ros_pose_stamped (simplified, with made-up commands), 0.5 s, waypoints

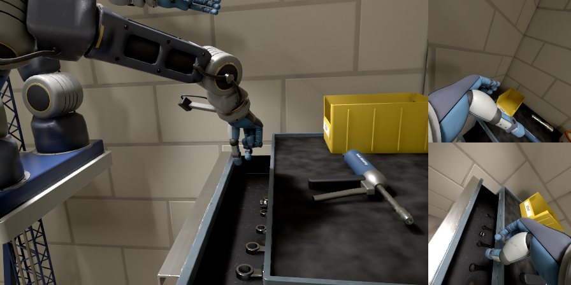R 734 -21 1007, -3 -1 -100, 46 89 -2, 14, tips 12 21 105, 13 58 106, 6 37 62, -8 34 55. L 635 158 1345, 82 -46 -34, -48 -87 2, 81, tips 13 10 103, 18 -89 104, 3 -89 105, -11 -90 102. Camera 808 -698 1235, -19 94 -27, 98 18 -7
right_pose: {position: {x: 0.7339, y: -0.0210, z: 1.0075}, orientation: {x: -0.236, y: -0.972, z: 0.008, w: 0.014}}
right_gripper: {position: 0.0140}
right_thumb: {thumb_x: 0.0125, thumb_y: 0.0207, thumb_z: 0.1049}
right_index: {index_x: 0.0133, index_y: 0.0578, index_z: 0.1061}
right_middle: {middle_x: 0.0055, middle_y: 0.0367, middle_z: 0.0619}
right_ring: {ring_x: -0.0085, ring_y: 0.0339, ring_z: 0.0550}
left_pose: {position: {x: 0.6353, y: 0.1578, z: 1.3452}, orientation: {x: 0.793, y: -0.198, z: 0.555, w: 0.154}}
left_gripper: {position: 0.0806}
left_thumb: {thumb_x: 0.0126, thumb_y: 0.0103, thumb_z: 0.1033}
left_index: {index_x: 0.0178, index_y: -0.0890, index_z: 0.1043}
left_middle: {middle_x: 0.0034, middle_y: -0.0895, middle_z: 0.1053}
left_ring: {ring_x: -0.0106, ring_y: -0.0901, ring_z: 0.1021}

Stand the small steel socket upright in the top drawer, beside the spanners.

right_pose: {position: {x: 0.7414, y: -0.0040, z: 1.0108}, orientation: {x: -0.497, y: -0.865, z: 0.001, w: 0.071}}
right_gripper: {position: 0.0228}
right_thumb: {thumb_x: 0.0125, thumb_y: 0.0148, thumb_z: 0.1048}
right_index: {index_x: 0.0131, index_y: 0.0638, index_z: 0.1056}
right_middle: {middle_x: 0.0055, middle_y: 0.0368, middle_z: 0.0622}
right_ring: {ring_x: -0.0085, ring_y: 0.0339, ring_z: 0.0551}
left_pose: {position: {x: 0.6353, y: 0.1579, z: 1.3453}, orientation: {x: 0.793, y: -0.198, z: 0.555, w: 0.153}}
